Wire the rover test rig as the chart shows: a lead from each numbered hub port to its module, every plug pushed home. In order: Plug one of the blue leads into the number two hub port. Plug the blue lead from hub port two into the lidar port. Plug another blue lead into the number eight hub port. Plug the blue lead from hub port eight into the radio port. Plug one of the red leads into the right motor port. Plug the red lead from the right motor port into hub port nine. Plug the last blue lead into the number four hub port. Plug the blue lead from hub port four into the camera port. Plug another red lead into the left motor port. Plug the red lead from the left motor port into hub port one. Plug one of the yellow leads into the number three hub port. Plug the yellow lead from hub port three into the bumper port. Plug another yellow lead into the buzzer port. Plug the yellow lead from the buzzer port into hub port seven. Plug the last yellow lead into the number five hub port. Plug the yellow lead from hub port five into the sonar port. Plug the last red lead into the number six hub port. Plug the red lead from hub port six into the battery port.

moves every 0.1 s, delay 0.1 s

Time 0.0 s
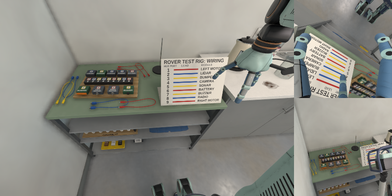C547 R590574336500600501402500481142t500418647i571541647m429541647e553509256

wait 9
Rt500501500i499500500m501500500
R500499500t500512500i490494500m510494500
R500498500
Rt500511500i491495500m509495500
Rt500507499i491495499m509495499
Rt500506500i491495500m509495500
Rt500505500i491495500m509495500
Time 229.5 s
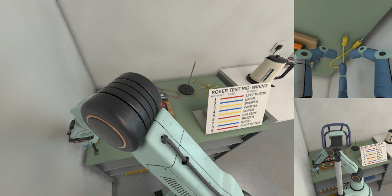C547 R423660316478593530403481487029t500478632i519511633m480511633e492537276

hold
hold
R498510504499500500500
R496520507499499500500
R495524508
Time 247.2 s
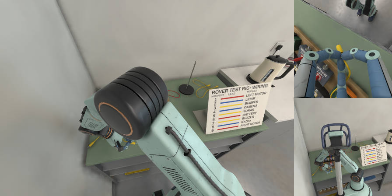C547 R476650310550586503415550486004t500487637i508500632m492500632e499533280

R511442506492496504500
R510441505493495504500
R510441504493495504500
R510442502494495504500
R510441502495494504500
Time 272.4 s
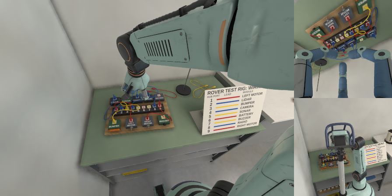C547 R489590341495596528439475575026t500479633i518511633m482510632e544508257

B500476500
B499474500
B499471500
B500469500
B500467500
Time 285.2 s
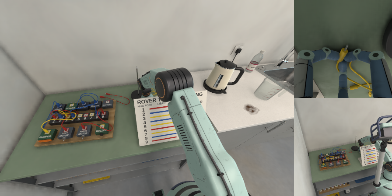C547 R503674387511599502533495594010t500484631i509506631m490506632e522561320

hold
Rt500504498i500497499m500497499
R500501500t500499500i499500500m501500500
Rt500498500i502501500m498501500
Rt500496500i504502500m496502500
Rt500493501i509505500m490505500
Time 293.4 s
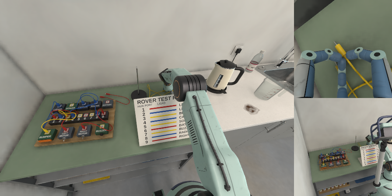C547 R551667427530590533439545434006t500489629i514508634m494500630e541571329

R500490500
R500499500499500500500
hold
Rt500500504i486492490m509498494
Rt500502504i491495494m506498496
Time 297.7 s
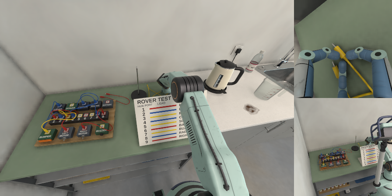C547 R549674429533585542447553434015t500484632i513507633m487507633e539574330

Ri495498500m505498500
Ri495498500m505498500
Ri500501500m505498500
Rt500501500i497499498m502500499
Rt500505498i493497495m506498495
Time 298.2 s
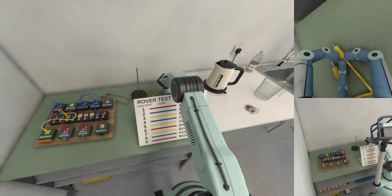C547 R549674429533585541447553434010t500483632i511505633m491504633e539574330

Rt500504498i494497496m504499496
R501502500t500504499
R500499500i494497496m505498497
R500494500i493497495m506498496
R500489500t500503499i492496495m507497496
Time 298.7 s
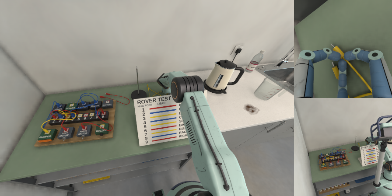C547 R549673428533585541447553433007t500486631i509504632m491504632e539573329

R500484500t500503498i492496495m507497495
R500475500t500504499i491496495m508497495
R500469500t500504499i490496494m509497494
R500478500t500504499i490496493m510496493
Rt500504498i489495492m512495492
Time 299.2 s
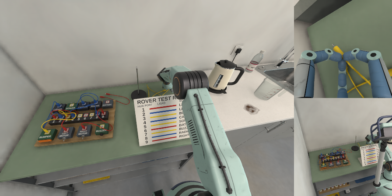C547 R549661429533585541447553434003t500490629i508503632m491502632e539566327

Rt500504499i488495492m513496492
R500500500
hold
Rt500504498i487495491m514496491
hold
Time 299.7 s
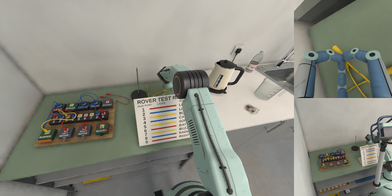C547 R549661429533585541447553433002t500491630i508502633m491502633e539566327

Rt500496506
Ri491497494m509497494
Rt500495506
Rt500493507
Rt500492507
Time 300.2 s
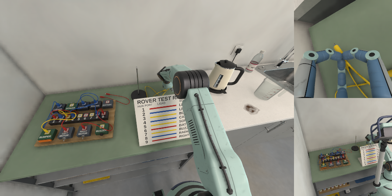C547 R549661429533585541447553433003t500489634i509501634m491501634e539566327

Rt500492506
hold
hold
hold
hold
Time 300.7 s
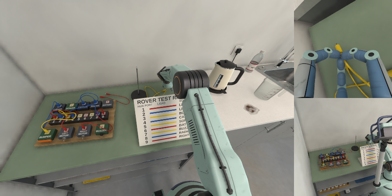C547 R549661429533585541447553433005t500485637i508500633m492500633e539566327

hold
hold
hold
R513479497498501502500
R525458494497502504500
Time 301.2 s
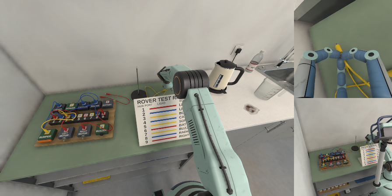C547 R552657428533586540447552433005t500485637i508500633m492500633e541563326

R529449492498502505500
R528450492498501505500
R525449493497500505500
R523448494498500506500
R521446495499500506500
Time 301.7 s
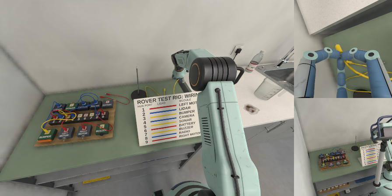C547 R566629424524590537441544432005t500485637i508500633m492499633e551547318

R517445495500500506500
R513446496501499507500
R511445496501499507500
R511443496502498507500
R510445495502498507500
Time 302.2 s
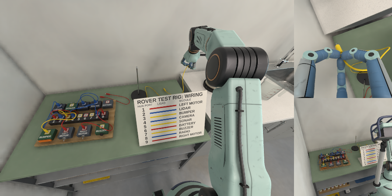C547 R573598422512591539437538432007t500482639i508500633m492500633e557538311

R509445495503498507500t500506497
R508445495504497507500t500507497
R508444494505496507500
R508444492505496508500t500506497
R508444491506496508500m507498495
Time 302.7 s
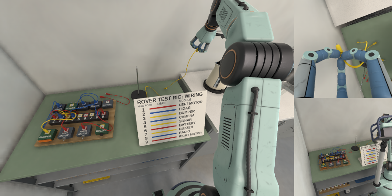C547 R577567419497588547436534431005t500485638i508501633m492500633e563535307

R507450491506497507500
R504470494504498504500
R501492498t500499500
Rt500498499
R500500501t500495500
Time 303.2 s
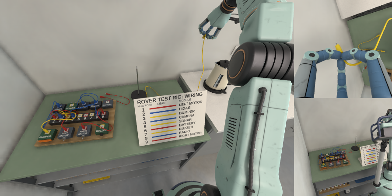C547 R579553416490585552437535431003t500487637i508501633m492500633e566535306

Rt500495500
Rt500497500
Rt500500499
hold
Rt500505500
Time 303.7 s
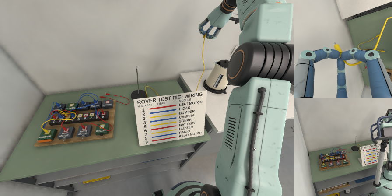C547 R579553416490585552437535431006t500484635i508500633m492500633e567535307

hold
Rt500502501
Rt500501500
Rt500502499
Rt500503498
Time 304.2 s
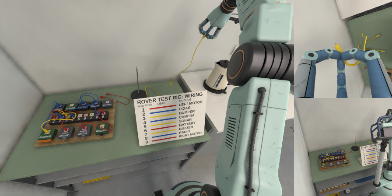C547 R579553416490585552437535431004t500487636i508500633m492500633e567535307

hold
hold
hold
hold
hold
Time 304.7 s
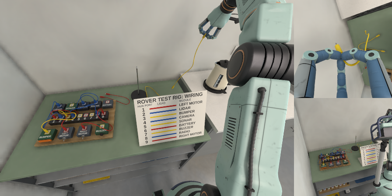C547 R579553416490585552437535431003t500487635i508500633m492500633e567535307

hold
hold
hold
hold
hold
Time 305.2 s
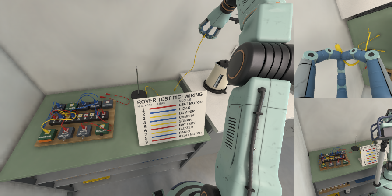C547 R579553416490585552437535431003t500487635i508500633m492500633e567535307

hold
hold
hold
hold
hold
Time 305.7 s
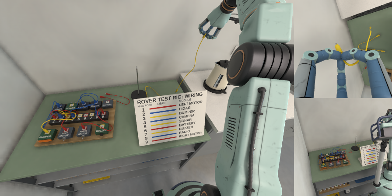C547 R579553416490585552437535431003t500487635i508500633m492500633e567535307

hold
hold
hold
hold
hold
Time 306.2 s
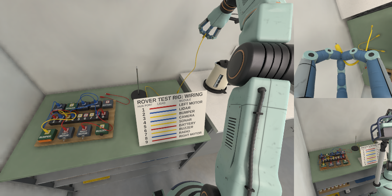C547 R579553416490585552437535431003t500487635i508500633m492500633e567535307

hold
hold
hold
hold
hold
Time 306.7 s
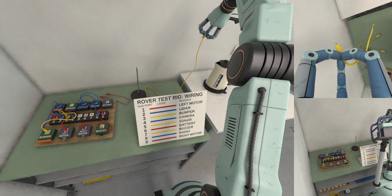C547 R579553416490585552437535431003t500487635i508500633m492500633e567535307

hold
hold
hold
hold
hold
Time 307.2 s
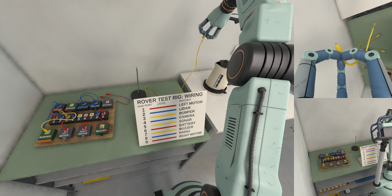C547 R579553416490585552437535431003t500487635i508500633m492500633e567535307

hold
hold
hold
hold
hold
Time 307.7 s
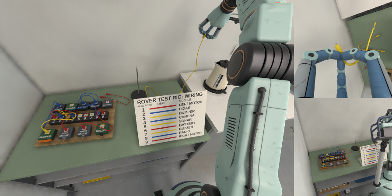C547 R579553416490585552437535431003t500487635i508500633m492500633e567535307

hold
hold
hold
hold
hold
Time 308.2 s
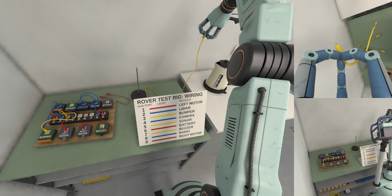C547 R579553416490585552437535431003t500487635i508500633m492500633e567535307

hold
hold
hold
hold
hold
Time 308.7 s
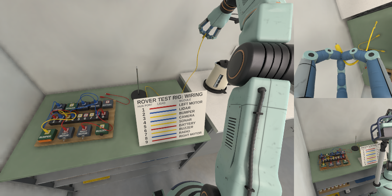C547 R579553416490585552437535431003t500487635i508500633m492500633e567535307

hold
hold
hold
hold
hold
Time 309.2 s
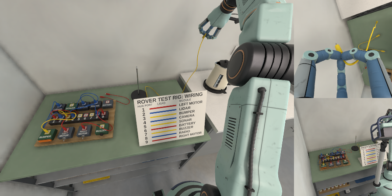C547 R579553416490585552437535431003t500487635i508500633m492500633e567535307

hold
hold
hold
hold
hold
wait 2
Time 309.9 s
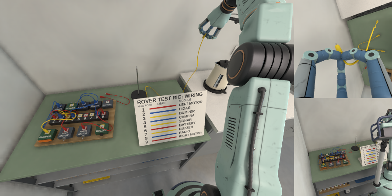C547 R579553416490585552437535431003t500487635i508500633m492500633e567535307

R474496496498496500500
R448492493497492499500
R437490491497491498500
R436490490497491498500
R440492490497491499500
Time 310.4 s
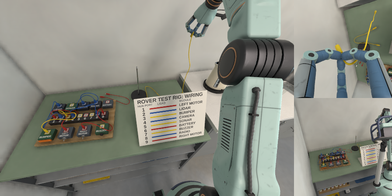C547 R557549413486587547445533423003t500487635i508500633m492500633e559533306

R440493489498491499500
R440494488498491499500
R440495487498491499500
R439497488499490499500
R440499487499490498500
